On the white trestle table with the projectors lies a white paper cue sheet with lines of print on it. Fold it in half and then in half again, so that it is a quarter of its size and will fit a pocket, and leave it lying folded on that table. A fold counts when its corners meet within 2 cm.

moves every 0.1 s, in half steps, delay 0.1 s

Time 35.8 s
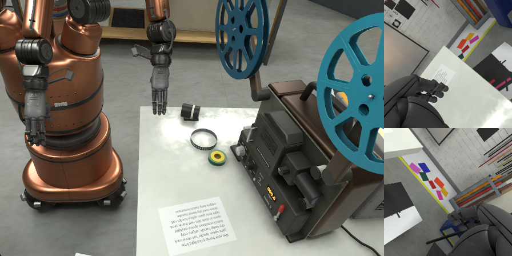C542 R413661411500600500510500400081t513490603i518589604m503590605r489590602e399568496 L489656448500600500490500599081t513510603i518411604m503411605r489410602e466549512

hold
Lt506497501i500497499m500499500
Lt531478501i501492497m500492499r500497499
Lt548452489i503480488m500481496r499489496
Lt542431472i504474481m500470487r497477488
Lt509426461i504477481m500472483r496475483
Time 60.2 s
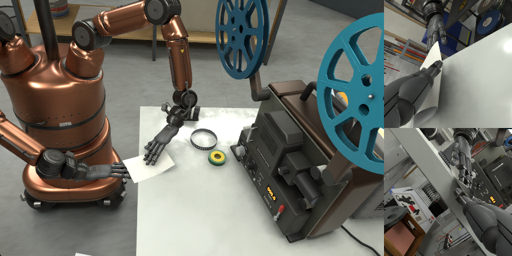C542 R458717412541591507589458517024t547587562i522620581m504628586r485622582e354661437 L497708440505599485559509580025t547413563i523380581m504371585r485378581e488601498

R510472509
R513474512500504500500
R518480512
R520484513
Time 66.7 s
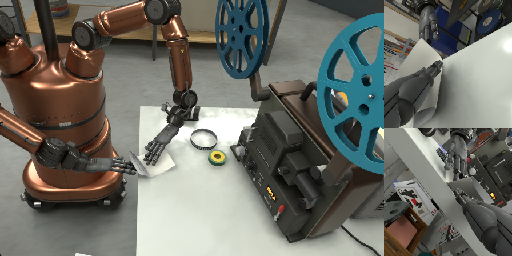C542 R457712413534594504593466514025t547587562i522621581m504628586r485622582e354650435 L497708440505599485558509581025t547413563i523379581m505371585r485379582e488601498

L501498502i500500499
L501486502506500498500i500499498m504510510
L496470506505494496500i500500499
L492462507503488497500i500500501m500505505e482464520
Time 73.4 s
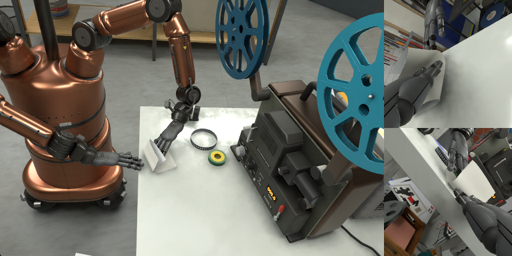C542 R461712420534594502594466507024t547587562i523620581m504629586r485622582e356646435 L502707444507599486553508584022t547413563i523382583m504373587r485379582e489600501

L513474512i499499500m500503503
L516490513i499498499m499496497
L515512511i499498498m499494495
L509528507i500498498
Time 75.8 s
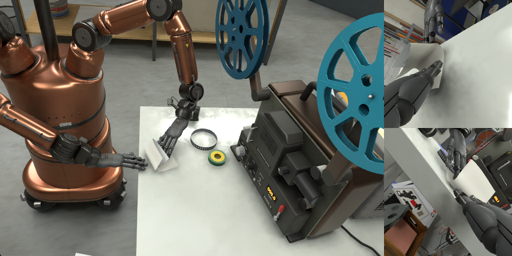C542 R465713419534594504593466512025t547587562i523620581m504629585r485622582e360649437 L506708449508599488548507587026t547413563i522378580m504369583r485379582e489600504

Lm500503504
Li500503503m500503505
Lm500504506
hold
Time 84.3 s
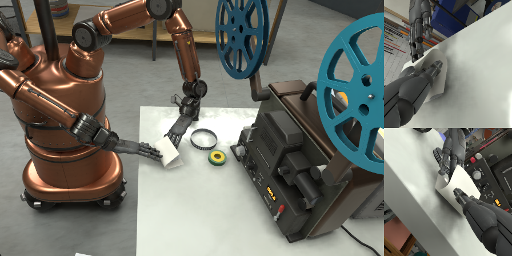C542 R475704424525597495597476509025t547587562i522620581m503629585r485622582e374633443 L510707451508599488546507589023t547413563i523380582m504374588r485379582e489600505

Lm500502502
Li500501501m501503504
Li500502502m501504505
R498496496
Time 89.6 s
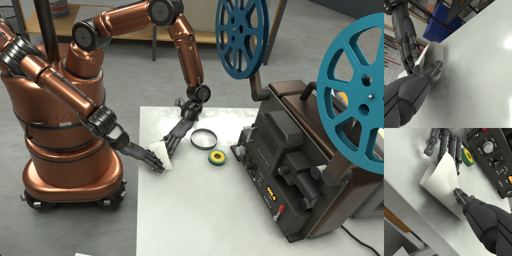C542 R476703418499600491600500496024t547587562i523619582m504628586r485622582e389630454 L510708449505599486556509582026t547413563i522379580m504369583r485379582e491603502

R483478505503500481500i499501499 Li503499496
R469492513504502477500 Li502500496m499504505
R453512521507502474500 Li500501500m499505506
R451530528507502474500 Li499501503m500506507
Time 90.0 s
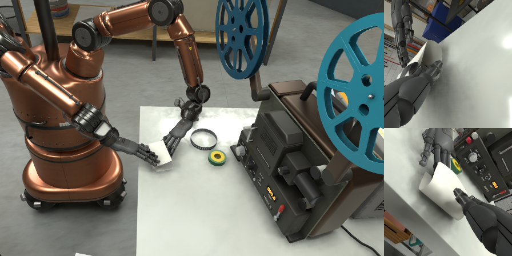C542 R471700420514599493599485495024t547587562i523620582m504629586r485622582e379622448 L510709449506599486556508582027t547413563i524378577m503369582r485379582e491603502

R460542529505502476500 Li498501504m500506508
R475550528505500481500 Li499501503m500507508
R487554520504500483500 L500506500i499501503m501508509
R495540513502500488500 Lm501507508
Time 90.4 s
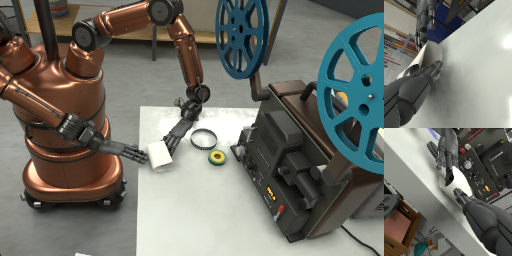C542 R464709426531595496595469493024t547587562i522620581m504629586r485622582e364628439 L510708449506599486557508582027t547413563i523378580m503369583r485379582e491603502

R500518504 Li499502502m501508509
R501504502
Li499502502m501509509
Li499502503
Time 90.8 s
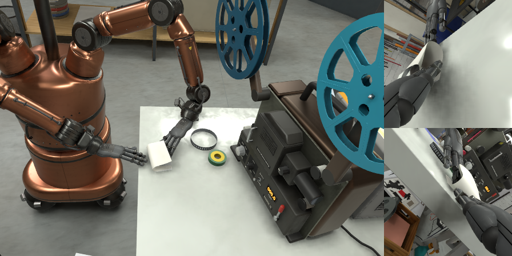C542 R464712427534594496594466492024t547587562i522620581m504629586r485622582e362635437 L510708449506599486557509582026t547413563i523379580m503369584r485379582e491603502

R504500500 Lm502509509
R515502505 Lm502509510
R523502508 Li499502502m502510510
R525500509
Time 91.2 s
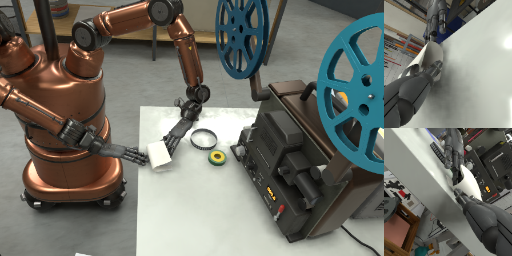C542 R466713428534594497594466492024t547587562i522620581m504629586r485622582e363636438 L510708449506599486557509582026t547413563i522379581m503370584r485379582e491603502

R523496508 Li499503502
R520488507 Lm502510510
R517484506m500500499
R520484507 Lm503510510
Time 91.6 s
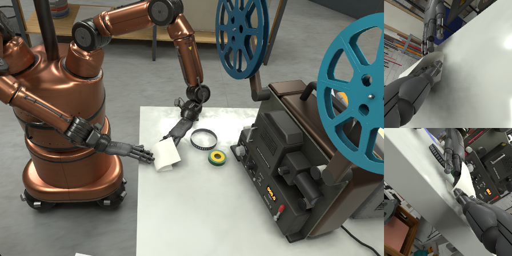C542 R470711429534594497594466492024t547587562i522620581m503629586r485622582e367635439 L510708449505599485556509582025t547413563i522380581m503371585r485379582e491603502

R517488506m500500498 Li500502502
R508494503m501500499
R503498501m501500498 Li500502503m503511511
Rm501501497
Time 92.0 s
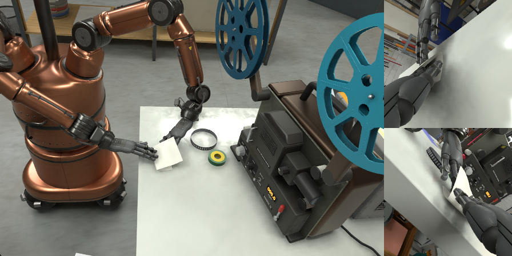C542 R473709430534594497594466492023t547587562i522620581m503626589r485622582e370633441 L510708449505599485556509582025t547413563i522380581m503370585r485379582e491603502

R500500500m501504492 Li500501502
Rm501505491
Rm501503492
Rm500500499
Rm500499503 Lm503512511
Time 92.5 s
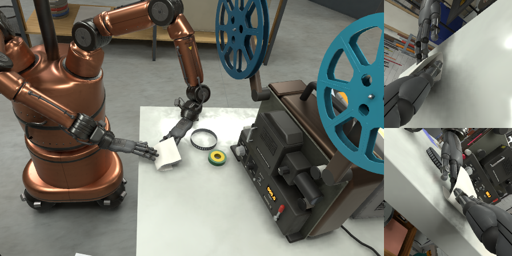C542 R473709430534594497594466492025t547587562i522620581m504630582r485622582e370633441 L510708449505599485556509582025t547413563i522380582m503371585r485379582e491603502

hold
Rm500498504
Li500501501
Rm500500501
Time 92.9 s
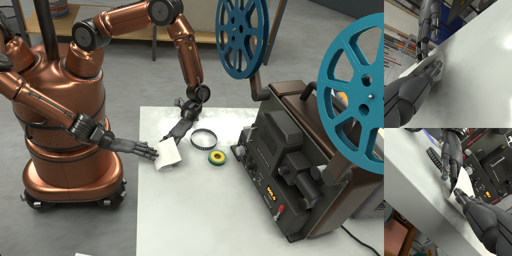C542 R473709430534594497594466492024t547587562i522620581m504629585r485622582e370633441 L510708449505599485556509582025t547413563i522380582m504371585r485379582e491603502

hold
Lm503512511
R499500498
R490498496501500502500
R481496490 Li500500501
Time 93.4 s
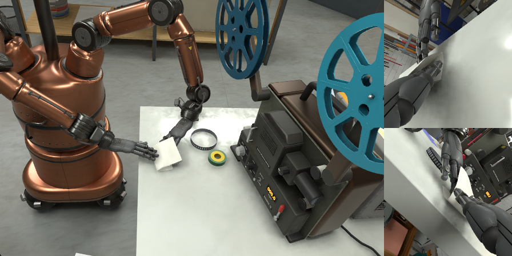C542 R473709430534594497594466492025t547587562i522620581m504629586r485622582e370633441 L510708449505599485556509582025t547413563i522380582m504371585r485379582e491603502

R477490486500500504500 Lm503512512
R481482484497500508500
R489468483495498513500 Li500500499
R500458485493498516500 Li500499499
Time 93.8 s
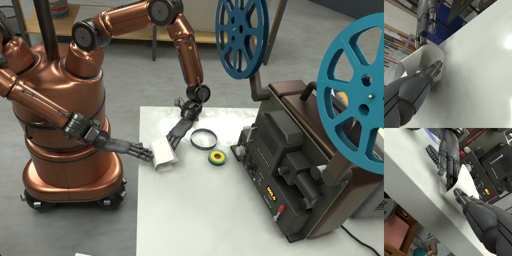C542 R468707427531595496595469493025t547587562i522620581m504629586r485622582e367628440 L510708449505599485556509582025t547413563i523379582m504371585r485379582e491603503

R516458485492498516500 Li500501500
R525464488493498516500 Li500501500
R519478492 Lm502513512
R506492498499500503500
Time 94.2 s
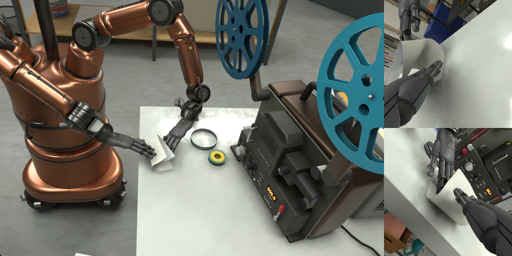C542 R470698424520598491598480496025t547587562i522620581m504629586r485622582e374618446 L510708449505599485556509582025t547413563i522380581m504371585r485379582e491603503

Li500500501
hold
R500502500 Li500500501
R480508498502502495500
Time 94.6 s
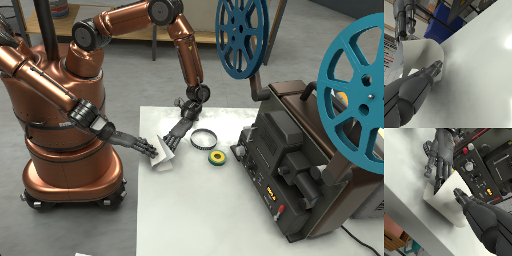C542 R471697424518598491598481496025t547587562i522620581m504629586r485622582e375618447 L510708449505599485556509582025t547413563i523380581m504371585r485379582e491603503

R455518495505504491500 Lm502513512
R441526492506502489500 L488508503i500500499
R438532495505500487500 L472510501
R436540498505498487500 L463510500i500500499
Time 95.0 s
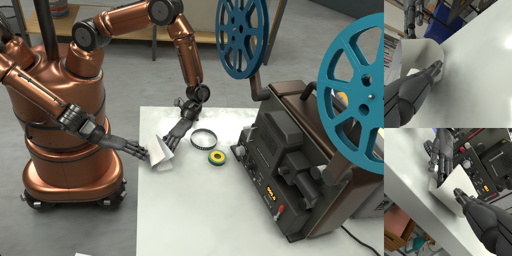C542 R463701423524597493597476494025t547587562i522620581m504629586r485622582e366620442 L509708449506599485556509582025t547413563i522380582m502372586r485379582e491602503

R437544500505496485500 L461510499m506512511
R445550503505496485500 L462510498
R458552502503496486500 L461510499i500500501m507512511
R484552504501496487500 L461510499m507512510
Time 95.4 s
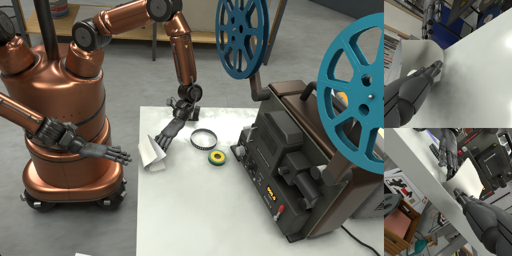C542 R450710423535594497594465495025t547587562i522620581m504629586r485622582e347634434 L502708448506599485556510583024t547413563i522380581m501372586r485379582e489600503

R514546507500496489500 L462510498m508511510
R532530511500498494500 L474510500
R537512511 Lm508510509
R527502508 L494510502
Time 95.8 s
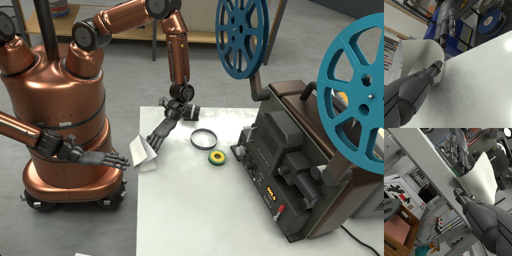C542 R451719425542591498591458497025t547587562i522620581m504629586r485622582e343651434 L495708447506599485556510583024t547413563i522379582m502372586r485379582e488598504

Lm507510510
Lm507510510
hold
hold
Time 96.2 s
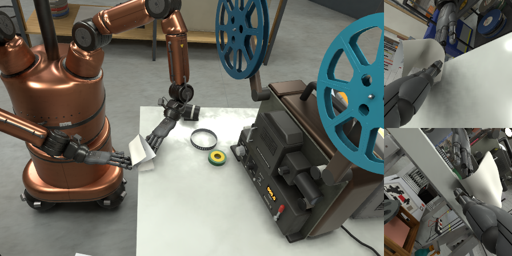C542 R455719426542591498591458497025t547587562i522620581m504629586r485622582e346651434 L494708447506599485556509583025t547413563i522379581m504371586r485379582e488598504

Lm506511510
Lm505511510
hold
R503498503500502500500 Lm505510509
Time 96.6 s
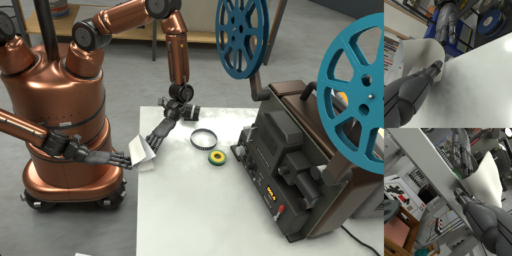C542 R455719426542591498591458497025t547587562i522620581m504629586r485622582e346651434 L494708447505599485556510583025t547413563i522379581m505371586r485379582e488598503

R509492511500506500500
R510486513501508502500
R506482509502504504500
R503478501500502504500 Lm504510509
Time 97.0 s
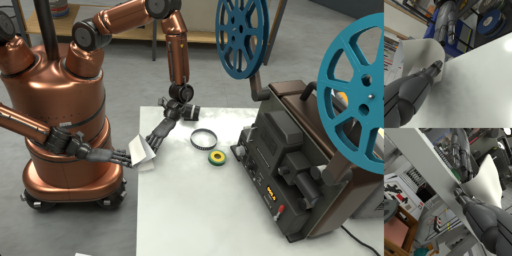C542 R456718427541591497591458493025t547587562i522620581m504629586r485622582e349646434 L494708447505599485556509583025t547413563i522379582m505371586r485379582e488598503

R504476500500500506500
R508476503
R510480503500500504500 Lm504510510
R510482503500500504500
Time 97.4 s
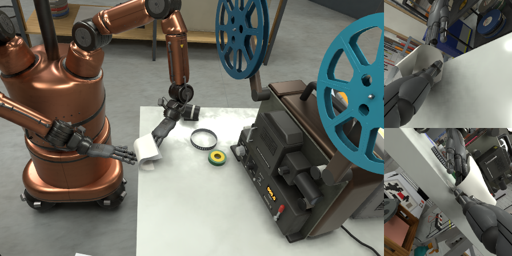C542 R457713428538592497592462493024t547587562i522620581m504629586r485622582e352638435 L494708447505599485556509582025t547413563i522379581m504371585r485379582e488598503

R515486505
R515492505501500502500
Lm503510510
R502498499
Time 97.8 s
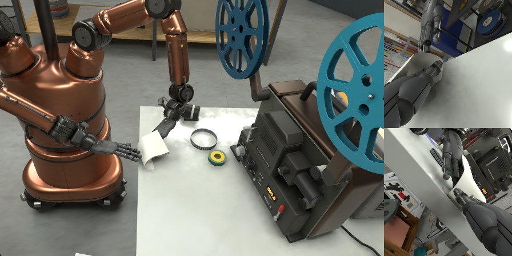C542 R459710429536593497593464493024t547587562i522620581m504629586r485622582e357633436 L494708447505599485556509583025t547413563i522379581m504371586r485379582e488598503

hold
Rm499500499
hold
Li501501501
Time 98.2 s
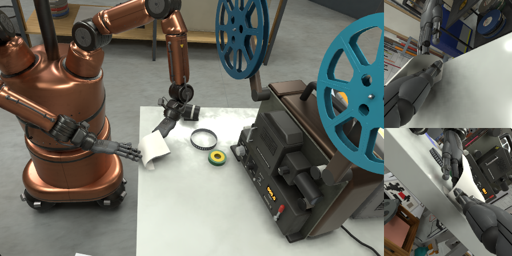C542 R460710429536593497593464493024t547587562i522620581m504628586r485622582e357633436 L494708447505599485556509582025t547413563i522379581m504371586r485379582e488598503

Rm500501500 Li501502501
Lm503510509
R507498501501500502500
R512496504502500504500m501500500
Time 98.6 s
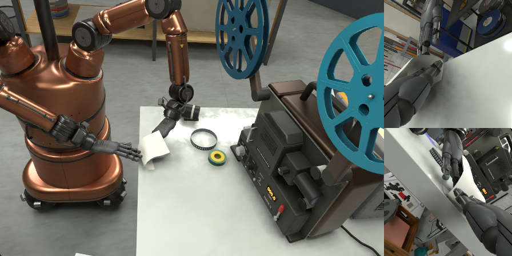C542 R460710429536593497593464493025t547587562i522620581m503630585r485622582e357633436 L494708447505599485556509582025t547413563i522380581m504371586r485379582e488598503

Rm501500500
Rm501500499
R490502497
R481502497m501500498 Lm503509509
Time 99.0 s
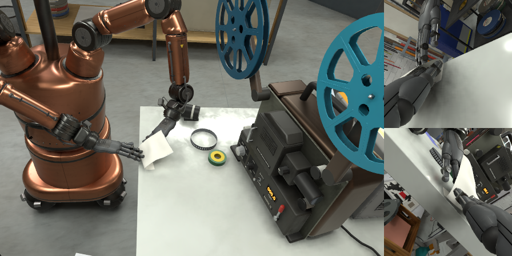C542 R461709429534594497594466492024t547587562i522620581m503628587r485622582e359631437 L494708447505599485556509582024t547413563i522380581m504371586r485379582e488598503

R478502494m500500499 Li500499500
R475502491m500499500
R474502489
R474500489499500503500m500503496 L501508502
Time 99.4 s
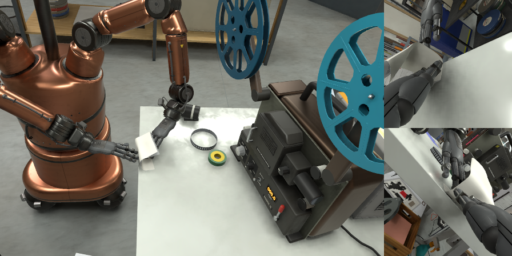C542 R456710428534594497594466493023t547587562i522620581m504625590r485622582e354632436 L494708447506599485556509582025t547413563i523379581m504371585r485379582e488598503

R482478488496502506500 L513508501m503510510
R494458485494502511500 L526508500
R516458485495502513500m500504495 L535508501m500511511
R533472486496502510500 L539508501
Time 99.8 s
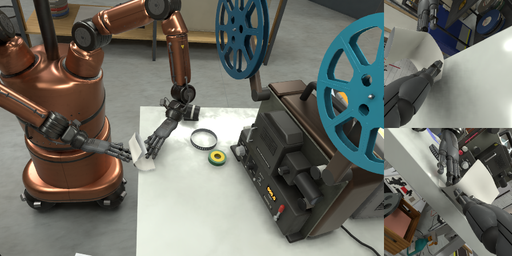C542 R452705425530595494595470493023t547587562i522620581m504626590r485622582e354624437 L497708447505599485557509582026t547413563i523379581m507370584r485379582e489599502

R540478486497502508500 L539508499m497511512e507514497
R542480485497500508500m500499500 L539508499m497512512e507514497
R542480487497500508500m500502497 L539508499m496512512
R538482487497500508500m500503496 L536508498m496512512
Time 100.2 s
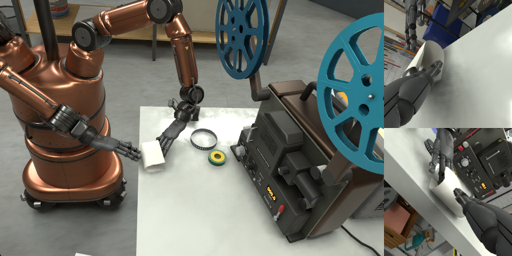C542 R460700422523597492597476493023t547587562i522620581m504626590r485622582e364618442 L505708447505599485557509582026t547413563i523379581m507370584r485379582e490602502

R524488490 L524508501m496512512
Lm496513512
R500500500
hold
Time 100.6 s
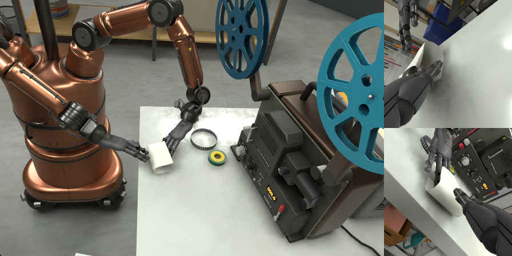C542 R465698420520598490598479493023t547587562i522620581m504626589r485622582e370617444 L509708447505599485557509582026t547413563i523379581m504370585r485379582e491604501

hold
R524500501499498503500
R543504504500496504500 Lm499513512
R537512506500496506500 L503510503
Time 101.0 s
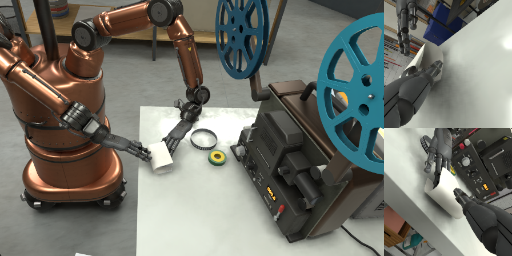C542 R469698421519598490598480495023t547587562i522620581m504626589r485622582e372618445 L509708446506599485557509582025t547413563i523379581m503371585r485379582e491603501

R520516501499496507500
R508518499499498509500
R503522501499500509500
R500522500499500509500 Lm500513512
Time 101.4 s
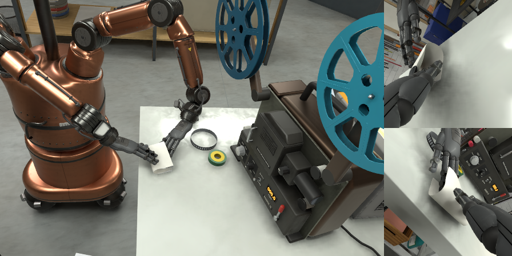C542 R472701421513599491599486497023t547587562i522620581m504626589r485622582e379622448 L509708447505599485557509582025t547413563i523379581m503371585r485379582e491604501

R499520498499500509500 L503508501
R502512499 L500498500
R502504499499500503500m500499500 L498490501
Rm500503496 L503490507509496501500
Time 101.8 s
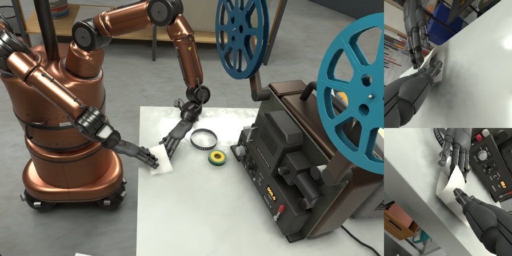C542 R472705421509599490600491497023t547587562i522620581m504626589r485622582e382623449 L509707446506599486557509582024t547413563i523379581m503374589r485379582e491603501

Rm499504495 L513494516511492506500m501508507
Rm499504494 L520494522513488510500m501505504
Rm499501497 L521490524513488510500m501503503
Rm500500499 L519480527512488508500m500501501
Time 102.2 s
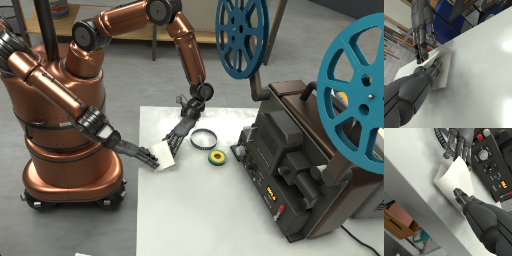C542 R472705421508599490600492497024t547587562i522620581m504628588r485622582e382623450 L512705450500600492551506586021t547413563i523379581m503379593r485379582e489601501

Rm500499500 L514470524510490504500m500499499
Rm500503497 L509458516507494495500m500495495
L503452507503500490500m500493493
L500468504m500494494
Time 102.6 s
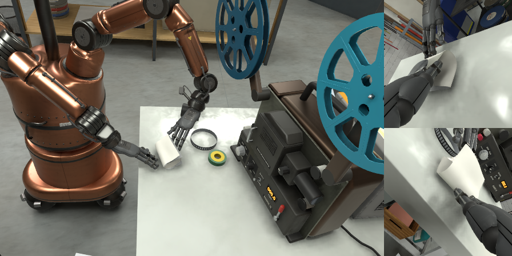C542 R472705421508599490600492497023t547587562i522620581m503626589r485622582e382623450 L515698454501600498546501589022t547413563i523379581m503376591r485379582e487597502

Rm500500499 L501490502501500497500m500496496
Rm500500499 L500500500
Rm500500499
Rm500499500
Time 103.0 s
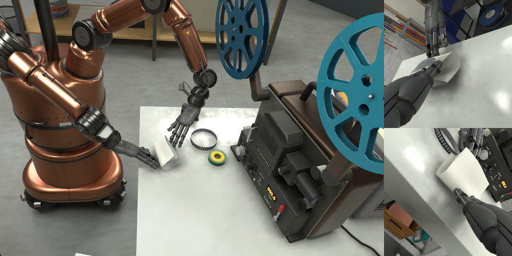C542 R472705421508599490600492497023t547587562i522620581m503626589r485622582e382623450 L515695455503600499546500589025t547413563i523379581m503371586r485379582e484593502

Rm500503496
R496498500 L502500504
R487494499501500497500 L507500512
R485486500500500496500 L513496516499500498500
R490474502 L512484513498502496500
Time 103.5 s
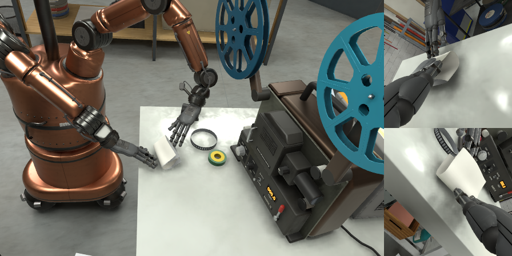C542 R471704421509599490599490497023t547587562i522620581m503626589r485622582e381622449 L516695456503600499546500589025t547413563i523379581m503371586r485379582e485593503

R496466506500502500500m500499500 L509470505497504493500
R499462507m500503496 L504462500499504492500
R498468505500502500500 L501468497500504494500
R499484503m500504495
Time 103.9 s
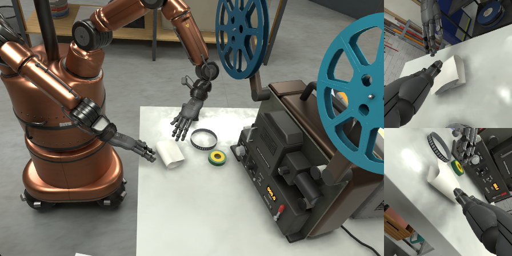C542 R470697422510599490599490496023t547587562i522620581m503625590r485622582e379616450 L518689457508600498549498587025t547413563i523379581m503371586r485379582e482590505

hold
hold
Rm500499500
Rm500503496 L490506502499494498500
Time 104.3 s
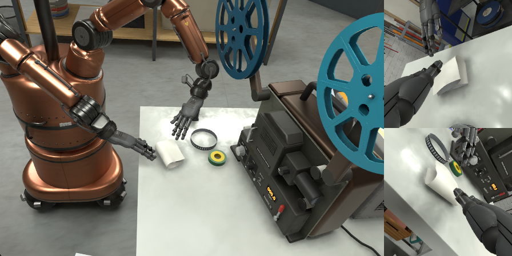C542 R470696422510599490599490495023t547587562i522620581m503626589r485622582e379615450 L518688457508600497549498587025t547413563i523379581m503371586r485379582e482589505

L472524501500484494500
L464536502500480494500
L473536502501486497500
R505500502498498501500m500499500 L487536501501494497500e512514504
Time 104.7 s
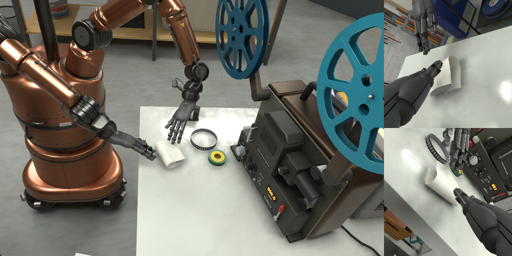C542 R470696422510599490599490495023t547587562i522620581m503626589r485622582e379615450 L512694457512599498539497592025t547413563i523379581m503371586r485379582e480587506

R517498506499494503500m500502497 L496536500499498498500
R525494509500492506500m500503496 L498532501500498500500
R530494509499492507500 L498528501
R530494509499492507500 L498528501
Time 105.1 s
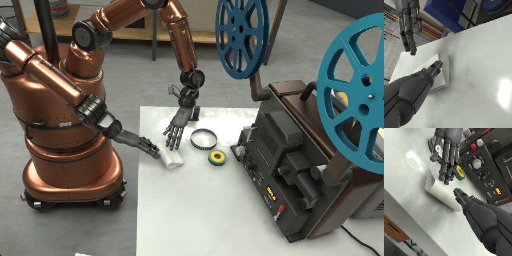C542 R474695423507599490600493500023t547587562i522620581m503626590r485622582e381617451 L511701457513599499537496593025t547413563i523379581m503371586r485379582e484591506

R528494510499492507500 L500526500
R523496508498492505500 L500520500
hold
R503498501
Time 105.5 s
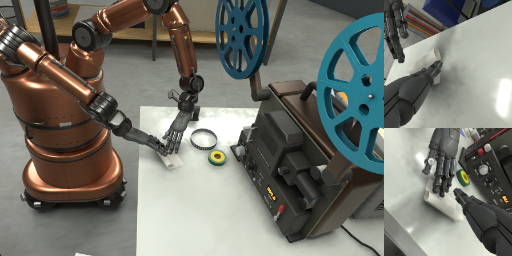C542 R479695425503599489600497506023t547587562i522620581m503626589r485622582e387621455 L511706457513599498537497593026t547413563i522379580m503369583r485379582e486595505

L498504501m501503504
Li500501501m501504504
Lm501504505
R499502498 Lm501505505
R501514497500498504500 Li500501501
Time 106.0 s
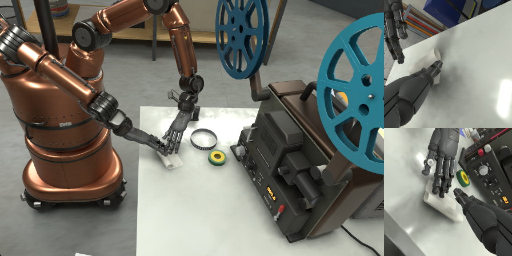C542 R479694425503599489600497506023t547587562i522620581m503626589r485622582e388621455 L511706457512599498537497593026t547413563i522379581m503369583r485379582e486595505

R502530495497494510500 Lm501505506
R502532495497492508500 L501504502i501501501m501505506
R501526497498496505500
R499522498500498504500 Li500501502m501506507
